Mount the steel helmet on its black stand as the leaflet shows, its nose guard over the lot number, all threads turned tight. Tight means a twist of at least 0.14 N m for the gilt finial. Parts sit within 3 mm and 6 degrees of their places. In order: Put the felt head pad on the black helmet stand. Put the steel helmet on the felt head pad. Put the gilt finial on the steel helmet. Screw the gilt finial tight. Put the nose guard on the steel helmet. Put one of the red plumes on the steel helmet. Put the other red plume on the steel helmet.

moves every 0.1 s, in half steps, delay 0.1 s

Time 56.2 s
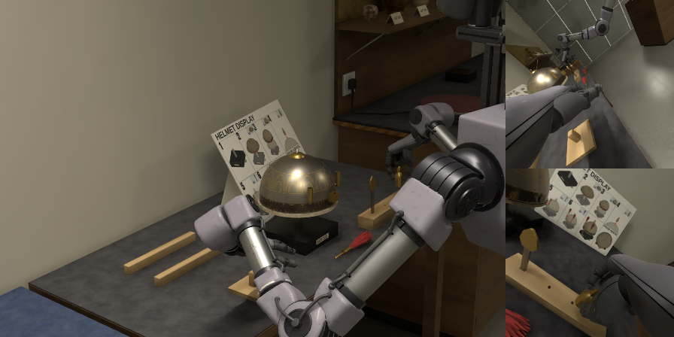C521 R599700771500600500421500562009t514530624i522564625m505545563r488543555l472540551e646679687 L498706627511598515439519423042t569412586i530360601m505351606r480359601l456381589e518684538

R500466500
R499466502
R499474502
R500488500
hold
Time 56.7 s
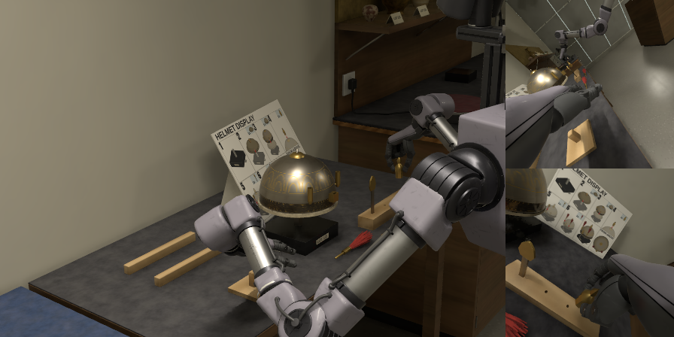C521 R599693771500600500421500562009t513530624i522564625m505545562r488543556l472540551e645676689 L498706627511598515439519423042t569412586i530360601m505351606r480359601l456381589e518684538

hold
Rt505520494
R500496500 L500498500
R500488500e502490501 L500490500e500490500
R500476500e502476501 L500476500e500476500
